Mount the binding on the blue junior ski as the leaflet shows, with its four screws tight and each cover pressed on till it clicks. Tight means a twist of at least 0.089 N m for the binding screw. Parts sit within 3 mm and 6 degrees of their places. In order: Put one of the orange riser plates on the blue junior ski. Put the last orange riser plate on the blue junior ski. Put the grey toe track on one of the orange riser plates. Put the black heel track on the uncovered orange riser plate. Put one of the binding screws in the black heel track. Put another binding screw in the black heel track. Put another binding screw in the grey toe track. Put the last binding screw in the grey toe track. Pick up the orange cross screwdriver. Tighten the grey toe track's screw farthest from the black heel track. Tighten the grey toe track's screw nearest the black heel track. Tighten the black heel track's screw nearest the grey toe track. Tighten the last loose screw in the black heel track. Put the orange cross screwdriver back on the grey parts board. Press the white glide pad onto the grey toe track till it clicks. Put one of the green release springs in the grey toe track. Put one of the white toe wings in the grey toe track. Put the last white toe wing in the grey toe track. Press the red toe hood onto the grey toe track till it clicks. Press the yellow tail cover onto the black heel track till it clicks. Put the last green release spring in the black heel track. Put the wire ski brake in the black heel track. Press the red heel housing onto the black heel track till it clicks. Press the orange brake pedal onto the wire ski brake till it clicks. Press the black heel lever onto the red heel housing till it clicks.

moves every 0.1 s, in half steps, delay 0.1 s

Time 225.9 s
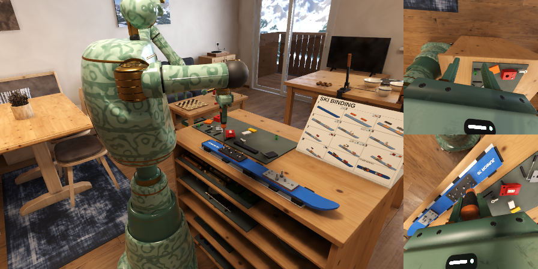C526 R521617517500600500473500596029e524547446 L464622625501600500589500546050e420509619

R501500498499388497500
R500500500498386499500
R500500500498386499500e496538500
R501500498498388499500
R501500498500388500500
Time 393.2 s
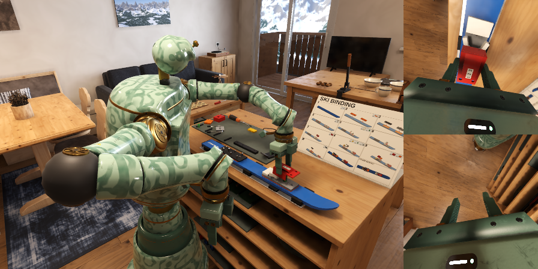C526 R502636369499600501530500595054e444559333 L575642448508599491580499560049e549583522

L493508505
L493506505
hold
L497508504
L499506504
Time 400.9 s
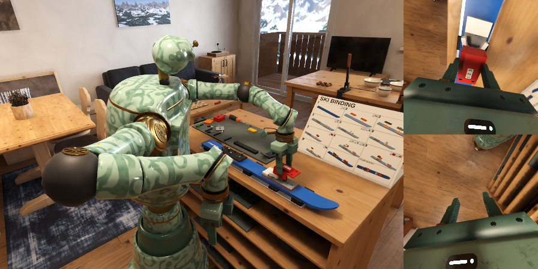C526 R502636369499600501530500595054e444559333 L576642449507599491579500561049e549584522

L496506499500506500500
L498506500500506500500
L498506502500500500500
L498506502500494500500
L498506502500494502500
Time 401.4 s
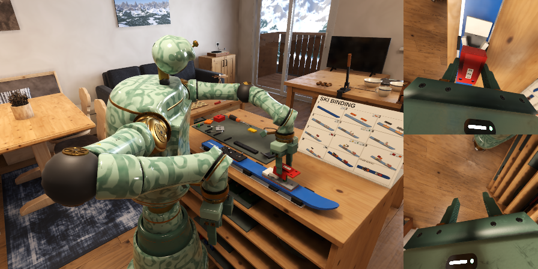C526 R502636369499600501530500595054e444559333 L575642449507599491580500560049e549584522

L500506502500500502500
L500506502500504500500
L500506502500504500500
hold
hold
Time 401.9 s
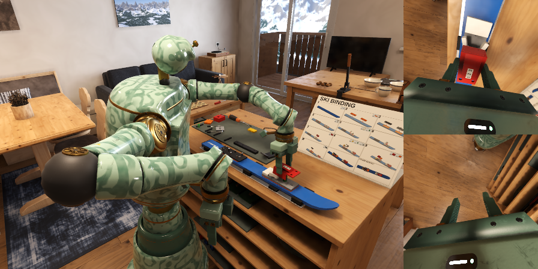C526 R502636369499600501530500595054e444559333 L575642449507599491580500560049e549584523

L500496500
L500486500500498500500
L500476498502498500500
L503474496505498503500
L506484493513498509500
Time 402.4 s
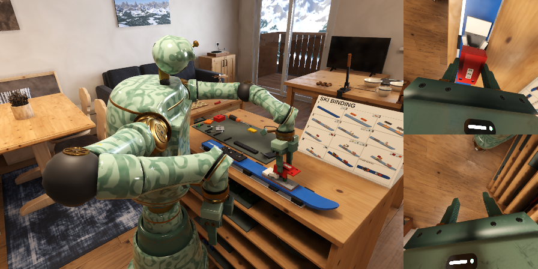C526 R502636369498600501530500595054e444559333 L576640449507599491580500560049e549582522

L508494491514498511500
L503498495509498508500
L500498498504498503500
L500498502
hold
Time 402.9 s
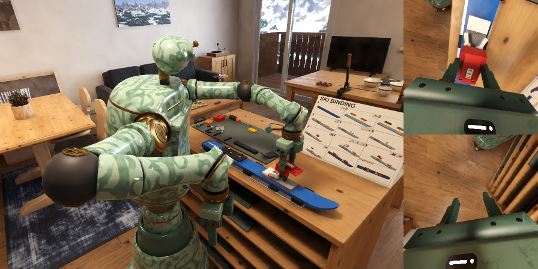C526 R502636369498600501530500595054e444559333 L577638447500600500579500562049e548580514

hold
hold
L500498502500512500500
L498498502500528500500
L498498502500548500500
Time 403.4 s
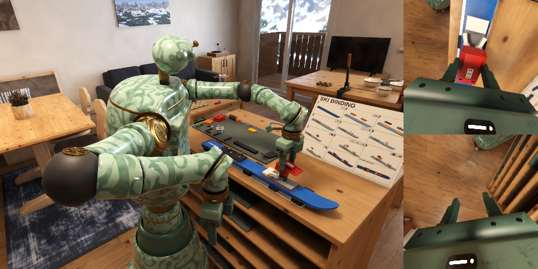C526 R502636369499600501530500595054e444559333 L577638447500600500582500557049e548580514

L498496502500562500500
L497496504500572500500
L497496504500578500500
L498496502498580500500
L498494502498580500500
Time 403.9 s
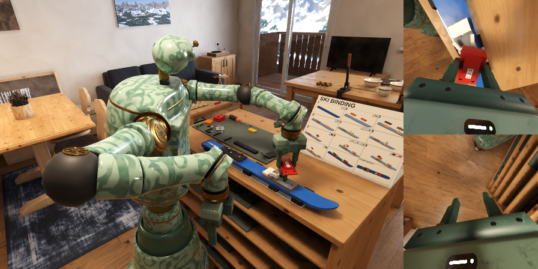C526 R502636369499600501530500595054e444559333 L576637448500600500600500496049e548584514

L497496504500580500500
L497496504500580500500
L496496501500580500500
L498496502500578502500
L497498504499578504500
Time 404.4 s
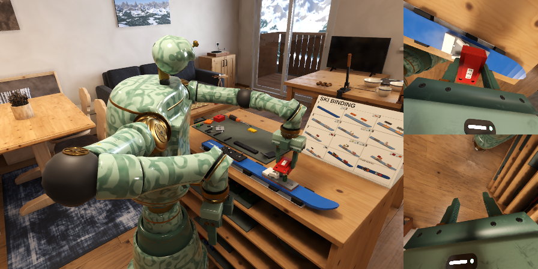C526 R502636369499600501530500595054e444559333 L576636448499600500570501428049e548588515

L495500503499580506500
L495500503501580506500
L495498503500580508500
L495498503500580508500
L495500505500578508500
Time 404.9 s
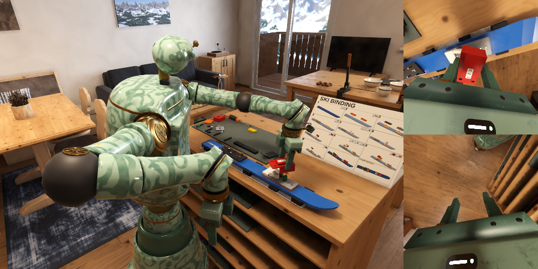C526 R502636369499600501530500595054e444559333 L575636449494600503501503400049e547592512

L495500505500578508500
L497500504500578508500
L497500504500574508500
L497500504501568506500e497498487
L499506504501548504500
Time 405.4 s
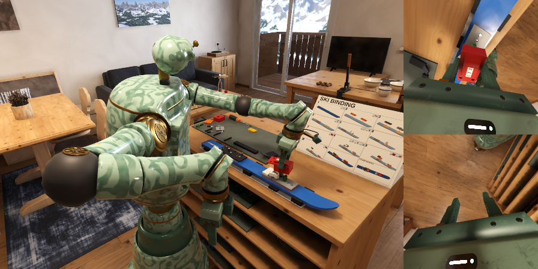C526 R502636369499600501530500595054e444559333 L574636450490599510434501425049e545595508

L499512504502528502500
L498510502500512500500
L498502500500504500500
hold
hold
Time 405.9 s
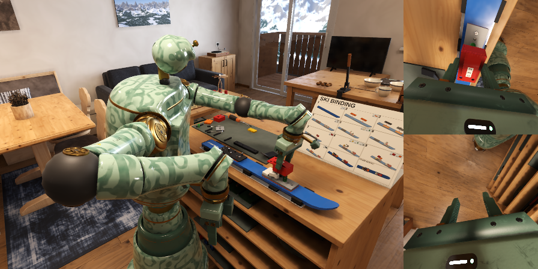C526 R502636369498600501530500595054e444559333 L574638451491599513421500439049e545596506

L506500493
L511502484500500502500
L517504477502502502500
L520504473
L517504477502502500500
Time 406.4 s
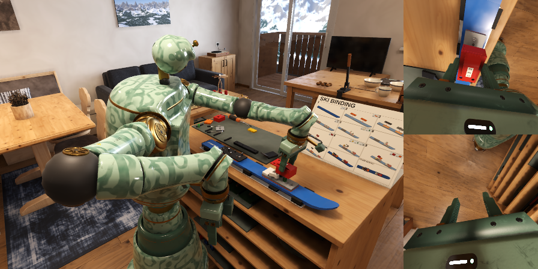C526 R502636369499600501530500595054e444559333 L577639447489598514421499439049e543595500

L511504484
L506504493
hold
hold
L500498500
